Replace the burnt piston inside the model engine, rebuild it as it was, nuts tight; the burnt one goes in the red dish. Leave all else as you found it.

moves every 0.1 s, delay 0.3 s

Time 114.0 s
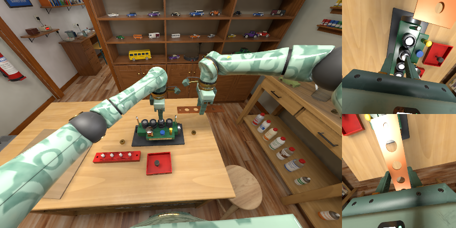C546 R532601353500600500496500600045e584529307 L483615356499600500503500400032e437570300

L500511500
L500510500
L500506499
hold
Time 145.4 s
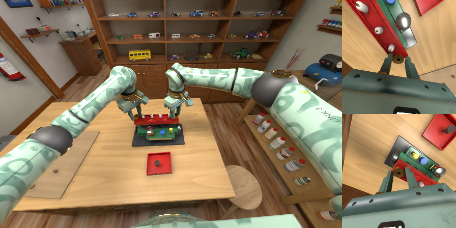C546 R502610353500600500434500425034e562546313 L452611349500600500434500425034e410576293

R500490500501444500500 L500490500500444500500e493484504
R500491500500444500500 L500491500500444500500e494483504
R500494500500444500500 L500494500500444500500
R500497499500445501500 L500498499500445500500
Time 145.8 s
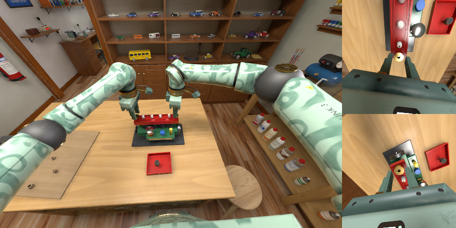C546 R502607352500600500496500400034e562541313 L453608349500600501497500400034e408570295

R500499499500444501500 L500500499500445500500
R500500500500444500500 L500499499500444499500
R500500500501445500500 L500499499500444499500e496491500
R500500499500445501500 L500499499500445500500
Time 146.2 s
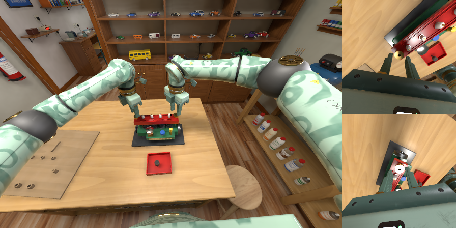C546 R502604352500600500572500431034e561537313 L453606349499600500572501431034e405563296

R501499499500444501500 L500499500500445500500
R501501499500444500500 L500501500500444500500
R500511500501444500500 L500511500500444500500
R499520500501446501500 L500520499500447500500
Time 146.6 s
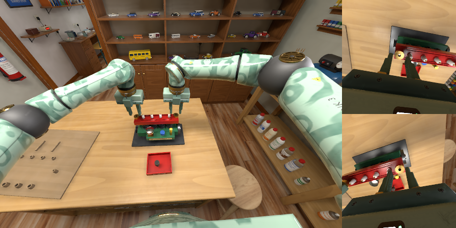C546 R502605352499600500600501509034e561536313 L453606349500600500600500509034e404558296

R500515499500455500500 L500515499501455500500e499504499
R500504499500467500466 L500504499501466500466
R500499499500482500500 L500499499500482500500
R501499500500494500500 L500499499500494500500
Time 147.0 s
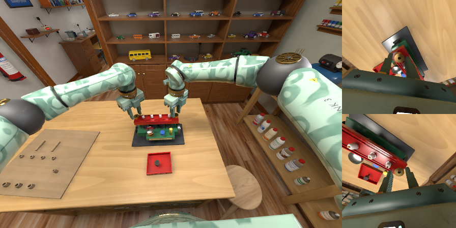C546 R502609353500600501560500580034e560537313 L453610350500600500560500580034e403555297

hold
hold
hold
R501498500500520500500 L500497499500521500500
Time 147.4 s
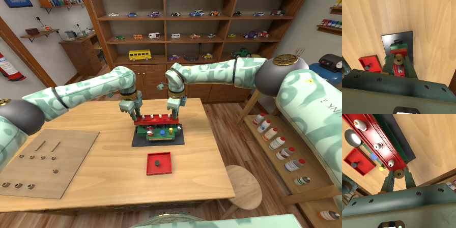C546 R501611352500600500532500595026e559537313 L453612350500600500532500595026e403555296

R501497500500541500500 L500496499500541500500
R500497500500551500500 L500496499500551500500
R500497500500555500500 L500496499500555500500
R500497499500557500500 L500496499500556500500
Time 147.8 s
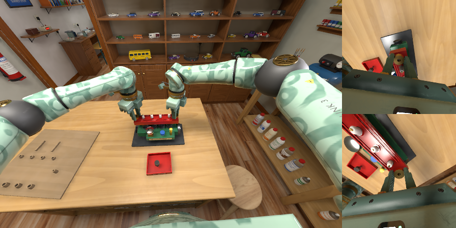C546 R502611352500600500550500587026e560537313 L453612349500600500550500586026e403556296

R500497499500557499500 L500496498500556500500
R500497499500556499500 L500496498500556500500e503511499
R499497499500556499500 L499496498500556500500e504512499
R499497499500557500500 L499496498500556500500e504510499
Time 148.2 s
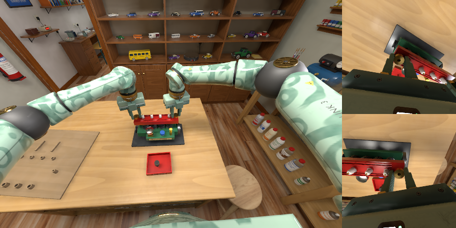C546 R502611352499600500598501522026e560538313 L453612349500600500598500522026e403560295

R499497499500557500500 L499496498500556500500e503508499
R498497499500556499500 L499496499500556500500e504508500
R498497499500556499500 L499496499500556501500e505508499
R497497499500556500500e501508500 L499496499500556500500e505508499
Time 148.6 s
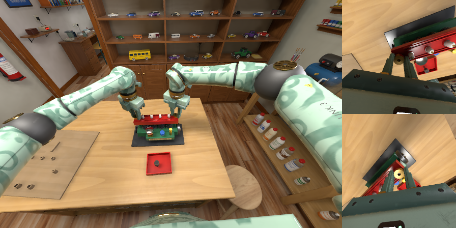C546 R502611352499600500581501442026e561540313 L453612349500600500581500442026e404565295

R497497500500556500500 L499496499500556500500e505508499
R497497500500556500500 L499496499500556500500e505508499
R497497500500554500500 L498496499500554500500
R497497501501545500500 L498496499500544500500
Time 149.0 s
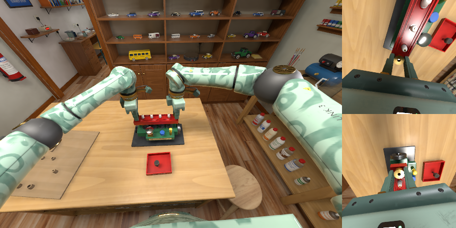C546 R502611352500600500510500401026e562543313 L453612349500600500510500400026e406570294

R497497501501534500510 L498496500500533501510
R497497502501519501508 L498496500500519501508
R497497502501506501500 L500499499500506500500
R500500500
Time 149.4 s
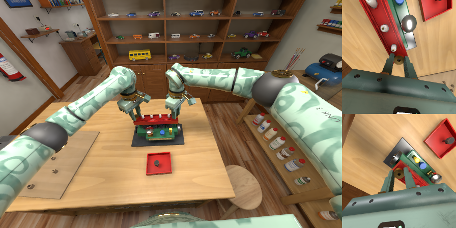C546 R502611352500600500441500419026e562546313 L453612349500600500441500419029e408573293

R501499499500497500500 L501500499500496500500
R501496499500480500500 L500496499500480500500
R500492499500461500500 L500492499500462500500
R499490499500450500500 L500490499500450500500e494486503
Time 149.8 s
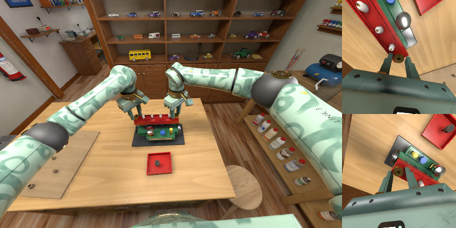C546 R502610352500600500433500426034e562546313 L453611350500600500433500426034e409573294

R500490499500447501500 L500490499500446500500e494486503
R500490499500444501500 L500490499500444500500e494484503
R500491500500444500500 L500491499500445500500
R500494500501445500500 L500494499500445500500
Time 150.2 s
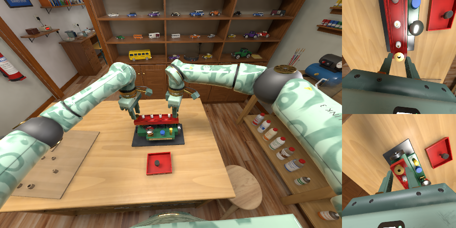C546 R502607352500600500486500401034e562543313 L453608349500600500486500401034e407569295

R500497500501445501500 L500498500500444500500
R500499499500444500500 L501499500500444499500
R501499500500444500500 L501499499500444499500
R500499499500445500500 L499499499500445500500e497492500
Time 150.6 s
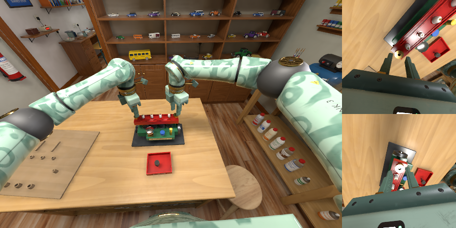C546 R502604352500600501564501424034e562538313 L453605349499600500565501424034e405562296

R500500499500445500500 L499499500500445500500
R500500499500444501500 L500499500500444500500
R500501500500444501500 L500501499500444500500
R500511500500444500500 L501511499500444500500
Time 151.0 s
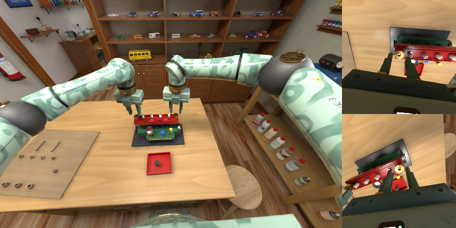C546 R502604352500600500600500497034e561536313 L453605349500600500600500498034e403557296

R500519500500446500500 L500519499500446500500
R500515499500454501500 L500515500500455500500
R500505499500466501466 L500505500501467500466
R500499499500482500500 L501499499501482500500
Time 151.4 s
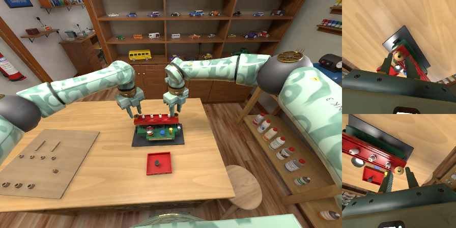C546 R501607353500600500568500573034e560535313 L453608349499600500568500574034e402552297

hold
hold
R500498500501500500500
hold
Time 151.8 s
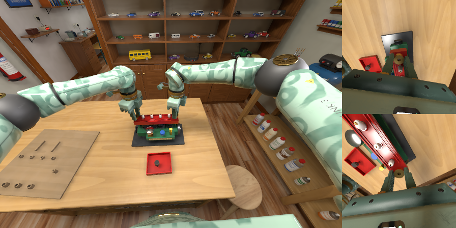C546 R501610352500600500532500595027e559537313 L452611350499600500532500595027e402552297

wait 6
R500498500501520500500 L500497498500520500500
R500498500501541500500 L500497498500540500500
R500498500501551500500 L500498498500551500500e501512499
R500499500500555499500 L500498498500555500500
